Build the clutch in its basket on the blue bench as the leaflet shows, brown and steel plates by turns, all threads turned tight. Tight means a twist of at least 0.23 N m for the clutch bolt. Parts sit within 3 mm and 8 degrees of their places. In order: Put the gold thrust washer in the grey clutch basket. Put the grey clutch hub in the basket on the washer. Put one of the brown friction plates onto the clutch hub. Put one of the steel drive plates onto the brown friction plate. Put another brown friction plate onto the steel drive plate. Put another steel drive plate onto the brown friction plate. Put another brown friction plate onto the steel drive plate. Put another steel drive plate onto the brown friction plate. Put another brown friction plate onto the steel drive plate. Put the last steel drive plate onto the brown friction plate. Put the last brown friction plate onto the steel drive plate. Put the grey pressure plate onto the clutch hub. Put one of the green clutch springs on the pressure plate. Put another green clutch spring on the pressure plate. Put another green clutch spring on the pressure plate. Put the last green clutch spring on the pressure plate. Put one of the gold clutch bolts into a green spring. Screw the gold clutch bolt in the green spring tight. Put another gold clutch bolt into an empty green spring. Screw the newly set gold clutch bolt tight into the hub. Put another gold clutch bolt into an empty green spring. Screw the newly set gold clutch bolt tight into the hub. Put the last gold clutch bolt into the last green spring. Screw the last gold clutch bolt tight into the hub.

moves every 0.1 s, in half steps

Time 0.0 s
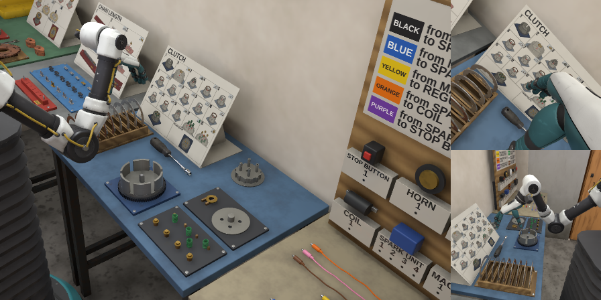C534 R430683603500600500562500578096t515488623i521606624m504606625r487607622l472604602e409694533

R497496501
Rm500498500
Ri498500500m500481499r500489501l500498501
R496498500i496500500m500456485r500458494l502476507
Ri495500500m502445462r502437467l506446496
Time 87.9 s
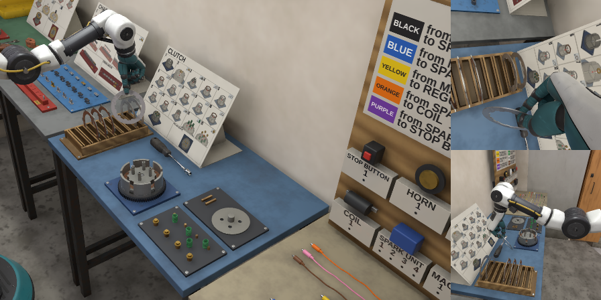C534 R431694612503591459513540591000t515542624i516553625m507545563r490542556l478542551e360657574

R510512459473452494500
R506512457474452493500
R505514456474452493500
R504514453474452493500
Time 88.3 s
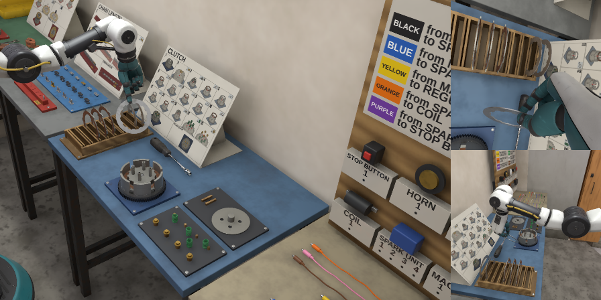C534 R434698602524581447485557581000t515542624i516553625m507545563r490542556l478542551e361656575

R503514450475452491500
R503514447474452488500
R499514445474452488500
R498512444475452487500
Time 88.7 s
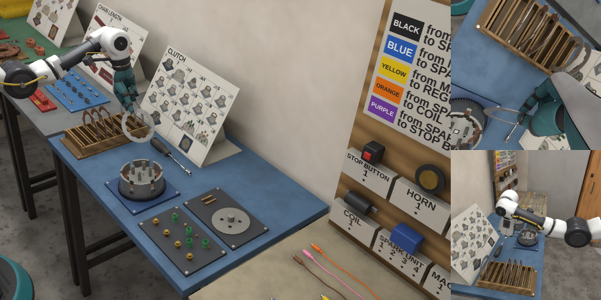C534 R436701591549569446465572560000t515542624i516553625m507545563r490542556l478542551e358667571

R498514440475452484500
R498516437475454484500
R497516434476456482500t503512496i502489496m500500499r499501500
R496514431476456478500
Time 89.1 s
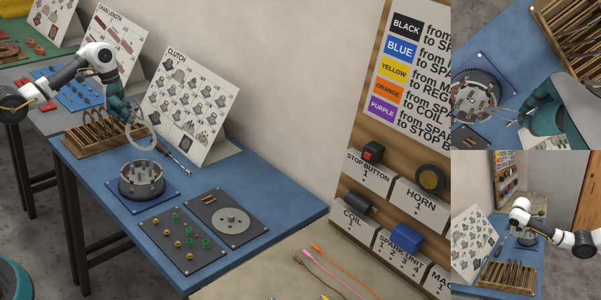C534 R438704578574552457459585533000t515542624i517553625m507545563r490542556l478542551e352684562

R495516426478454474500
R493516422481454474500
R490516418483456470500
R489516413485458467500
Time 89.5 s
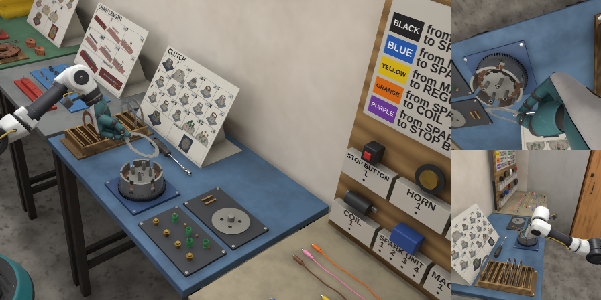C534 R437707562593530479471595509000t515542624i517553625m507545562r490543556l478542551e343700540

R489514413490460467500
R489514417492462469500
R489524439494472475500
R492536464498482485500
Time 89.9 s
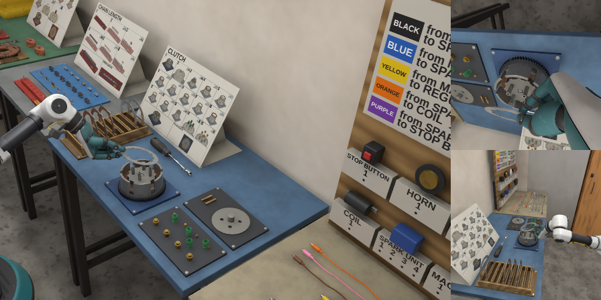C534 R436712547599510501490599499000t515542624i517553625m507545562r490543556l478542551e334702505

R495540485500490493500
R499536497
R499524502
hold
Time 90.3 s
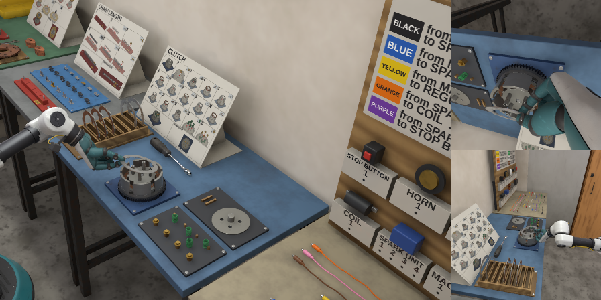C534 R436718547600509505491600499000t515542624i517553625m507545562r490543556l478542551e330702500

hold
hold
hold
hold
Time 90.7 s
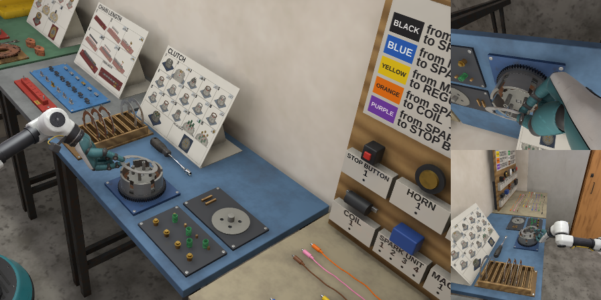C534 R436718546600509504491600499000t515542624i517553625m507545562r490543556l478542551e330702500

R501496503
hold
hold
hold
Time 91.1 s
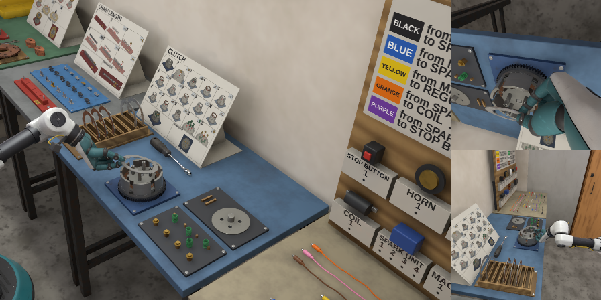C534 R436718546600509504491600499000t515542624i517553625m507545562r490543556l478542551e330703500

R499506502508502495500
R501514503515502491500
R502522504522502488500
R502524504523502486500
